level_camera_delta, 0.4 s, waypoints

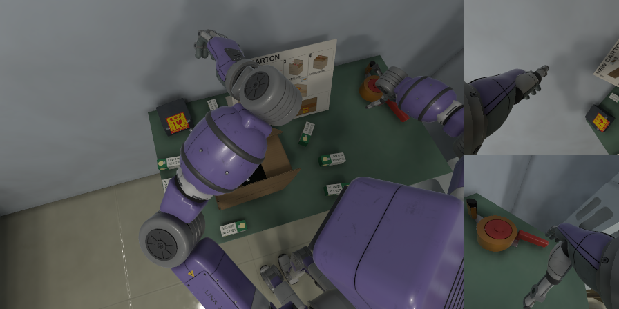R 605 864 535, 0 100 0, 98 0 18, 96, tips 15 -28 114, 21 121 114, 4 122 116, -12 122 112. L -47 446 350, -54 81 21, 10 32 -94, 0, tips 65 -96 79, 23 -81 105, 5 -84 111, -13 -79 106. Base. Camera 987, 0 94 35, 100 0 0

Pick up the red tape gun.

R499500500t500500500i500500499m500500499r500500500 L499500500t499500499i500500500m500500501r500500500 B498436539
